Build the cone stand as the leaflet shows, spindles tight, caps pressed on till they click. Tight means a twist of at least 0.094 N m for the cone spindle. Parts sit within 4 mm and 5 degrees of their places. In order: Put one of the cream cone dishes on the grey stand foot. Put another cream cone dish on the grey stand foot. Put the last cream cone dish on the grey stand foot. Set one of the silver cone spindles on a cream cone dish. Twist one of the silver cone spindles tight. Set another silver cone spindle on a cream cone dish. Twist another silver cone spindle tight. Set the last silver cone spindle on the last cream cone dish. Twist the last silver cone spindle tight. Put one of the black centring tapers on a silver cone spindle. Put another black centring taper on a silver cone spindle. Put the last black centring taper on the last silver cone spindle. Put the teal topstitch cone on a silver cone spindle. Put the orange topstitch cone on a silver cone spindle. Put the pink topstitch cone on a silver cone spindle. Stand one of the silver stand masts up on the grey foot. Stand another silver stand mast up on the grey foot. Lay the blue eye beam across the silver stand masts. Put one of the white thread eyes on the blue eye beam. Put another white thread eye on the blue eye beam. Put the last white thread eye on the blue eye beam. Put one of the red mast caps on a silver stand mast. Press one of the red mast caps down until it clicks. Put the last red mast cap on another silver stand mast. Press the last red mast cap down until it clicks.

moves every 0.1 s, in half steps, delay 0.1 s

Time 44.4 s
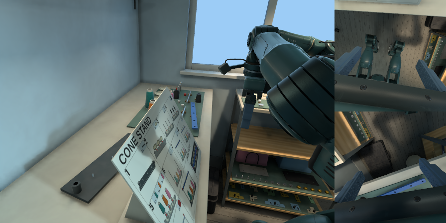C525 R596561455500600499461499408110e669524460 L559562377499600500540500592110e543520304

hold
R500498500 L500496500
R500490500e500488500 L500488500e500488500
R500476500e500476500 L500478500e500476500
R500466500e500466500 L500468500e500466500
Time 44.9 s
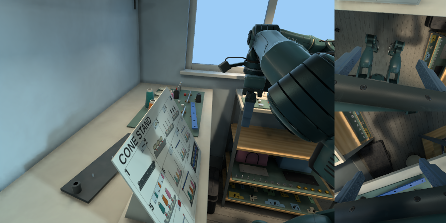C525 R596560455500600499461499408110e669524460 L559560377499600500540500592110e543519304

R500458500e500460500 L500460500e500462500
R500450500e499454498 L500448500e503456501
R500450500e499454498 L500450500e503456501
R500454500e499456498 L500452500e502456499
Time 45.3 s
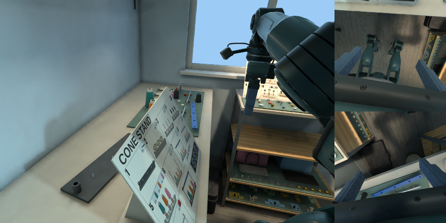C525 R596550455500600499461499408110e669515459 L558551377499600500540500592110e543511304

R500460500e500460500 L500460500e500460500
R500462500e500460500 L500462500e500462500
R500462500e500462500 L500464500e498462501
R500460500e500460500 L500460500e500460500
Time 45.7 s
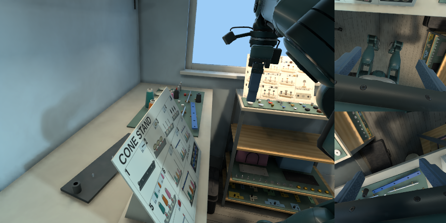C525 R596542455500600499461499408110e669506459 L559543377499600500540500592110e543502305

R500460500e500460500 L500460500e500460500
R500462500e500462500 L500462500e500460500
R500460500e500460500 L500460500e500460500
R500462500e501460502 L500460500e500460500
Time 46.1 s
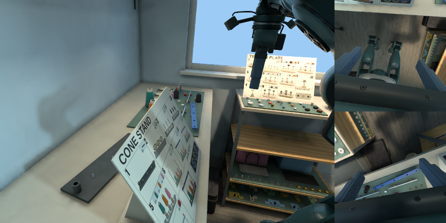C525 R596532455500600499461499408110e669498459 L559534377499600500540500592110e543493304

R500460500e500460500 L500460500e498460501
R500462500e500460500 L500462500e500460500
R500458500e500460500 L500458500e500458500
R500458500e500458500 L500458500e500458500
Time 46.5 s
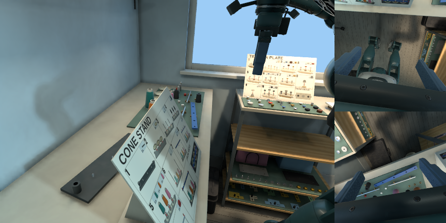C525 R596524455500600499461499408110e669489459 L559525377499600500540500592110e543485304

R500460500e500458500 L500460500e500458500
R500460500e500460500 L500460500e500460500
R500460500e500460500 L500460500e500460500
R500466500e501462502 L500466500e497462499
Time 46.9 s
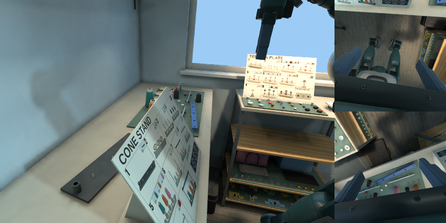C525 R596516455500600499461499408110e669480459 L559517377499600500540500592110e543476304

R500476500e502470503 L500478500e497468499
R500488500e502484503 L500488500e497482499
hold
hold
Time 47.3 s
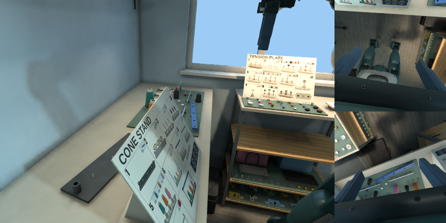C525 R596511455500600499461499408110e669474460 L559512377499600500540500592110e543469304

hold
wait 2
B500499502
B500497508
B501494516
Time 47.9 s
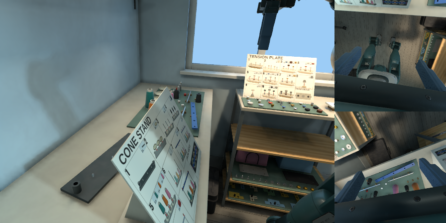C525 R596511455500600499461499408110e669474460 L559512377499600500540500592110e543469304

B502490525
B502487533
B502484541
B503482548
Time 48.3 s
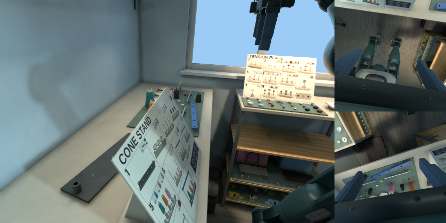C525 R588511455500600499469499405110e662474465 L557512375499600500532500595110e546469302

B503479554
B504476560
B504474566
B505473571
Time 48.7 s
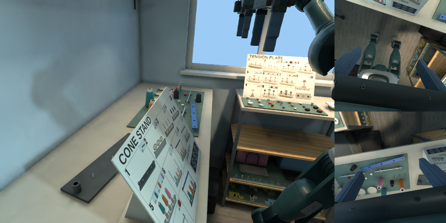C525 R571510454500600499485499401110e644474476 L554512370499600500516500599110e556469296

B505472574
B506470578
B506468582
B506467584
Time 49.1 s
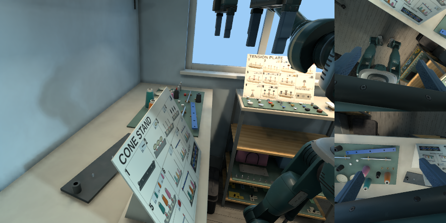C525 R553510450500600499504499400110e616474486 L552512363499600500496500600110e569469291

B506467585
B506468583
B506468583
B506468583
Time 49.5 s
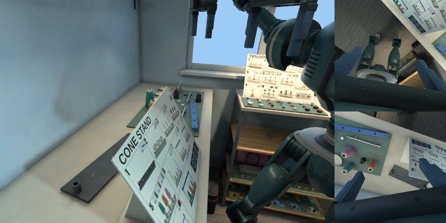C525 R530511439500600499529499404110e583474490 L552512356499600500472500596110e586469290

B506469580
B505471576
B505472573
B505474568
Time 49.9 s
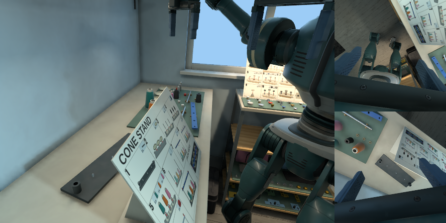C525 R510511422501600500554499416110e551474486 L553512347500600500447500585110e602469292

B504476562
B504478556
B503480550
B503483544
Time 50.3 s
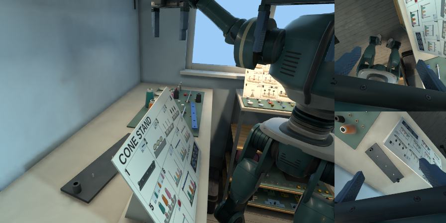C525 R500511408501600500568499427110e527474477 L555512341500600499433500574110e614469297

B502486537
B501489528
B501492520
B501496512
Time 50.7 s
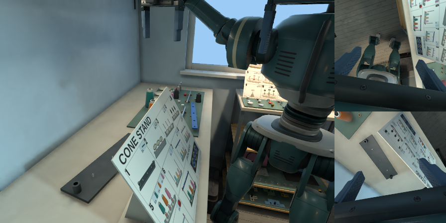C525 R495511399501600500575499434110e514474470 L557512338500600500426500567110e620469301

hold
hold
hold
hold
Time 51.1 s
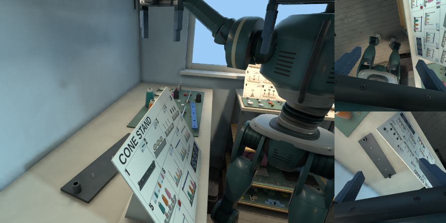C525 R494510397501600500576499435110e511474468 L557512338500600499425500566110e622469301

hold
hold
hold
E490502
E467505
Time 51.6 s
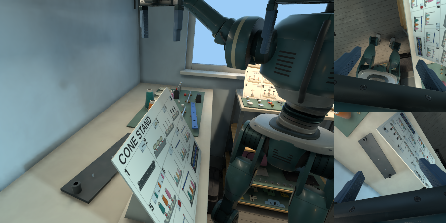C525 R494511397501600500576499435110e511474468 L557512338500600499425500566110e622469301

E434510
E401515
E374519
E359522
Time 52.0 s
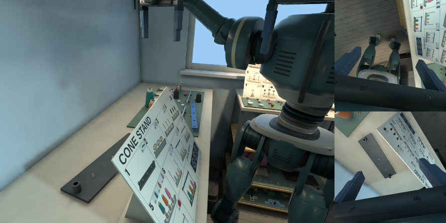C525 R494511397501600500576499435110e511474468 L557512338500600499425500566110e622469301

E355523
E365521
E385518
E416513
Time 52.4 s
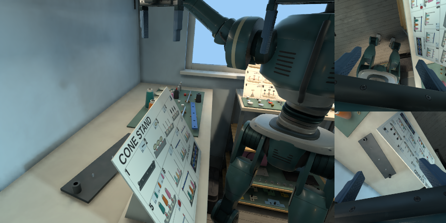C525 R494511397501600500576499435110e511474468 L557512338500600499425500566110e622469301

hold
hold
hold
hold
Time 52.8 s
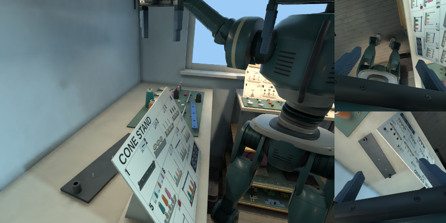C525 R494511397501600500576499435110e511474468 L557512338500600499425500566110e622469301

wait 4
R499500503
R496502506501504502500
R492502511502508504500e508498507
R486502518502510504500e511496510
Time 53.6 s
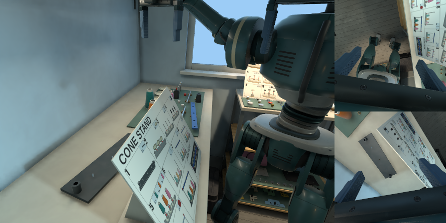C525 R494511398500600500576499435110e511474469 L557512338500600499425500566110e622469301

R483502524503512505500e513496514
R479504530502516508500e516498519
R477506535502520510500e517500523
R476508542504524509500e520500524
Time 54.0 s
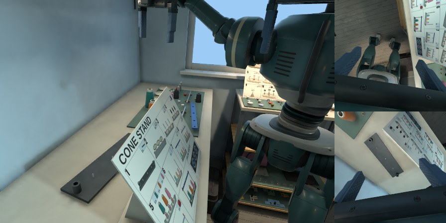C525 R490511403496600501569503427110e514473472 L557512338500600499425500566110e622469301

R475508550504526509500e524502526
R473510555504528509500e525504530
R473512559502530510500e529506533
R474516566502530510500e530510535
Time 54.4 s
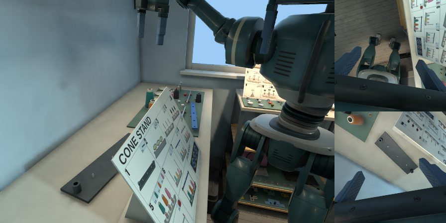C525 R485513413490599505553509416110e519474478 L557512338500600499425500566110e622469301

R474520572502532508500e531514536
R478524575502534508500
R481528576501534506500
R487534575500534504500e531528536
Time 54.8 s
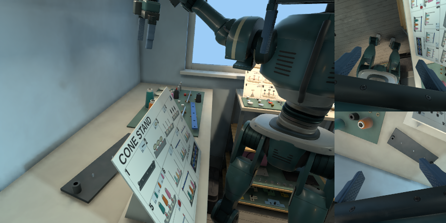C525 R479518428486599508530512406110e526478486 L557512338500600500425500566110e622469301

R489540574500534504500e531532536
R494544571499534503500e530534535
R499550567498532501500e530540535
R502556561497530499500e526544532
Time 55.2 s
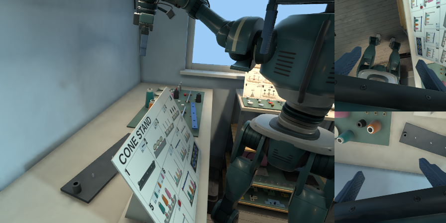C525 R477526444486598511505512401110e532484494 L557512338500600500425500566110e622469301

R505560553497528499500e523548529
R508562545495526498500e521550525
R511566537494524496500e520554524
R514566529494522496500e518554520
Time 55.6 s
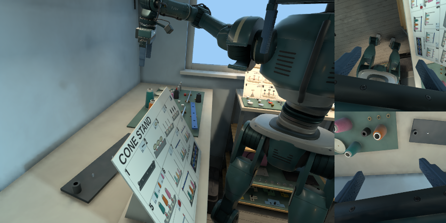C525 R478539455489599510484508402110e538495500 L557512338500600499425500566110e622469301

R514564520496518495500e514550515
R515564513496516495500e510550511
R516562506495514494500e506550508
R515556499493512495500e508548507
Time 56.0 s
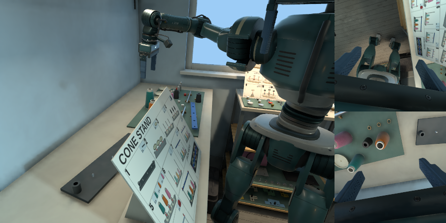C525 R481553460493600507470505405110e541506504 L557512338500600499425500566110e622469301

R513550496494510496500e504542503
R512546492496508495500e504536503
R511540490496506497500e503532501 Le500506500
R510534489496504497500e499530498
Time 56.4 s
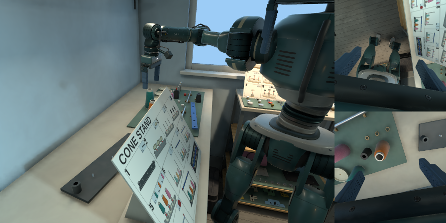C525 R484565459498600503463502407110e542515505 L557512338500600499425500566110e622470301

R508526489496504497500e503522501
R506520490496502497500e503520501
R504514494e503514501
R503508496
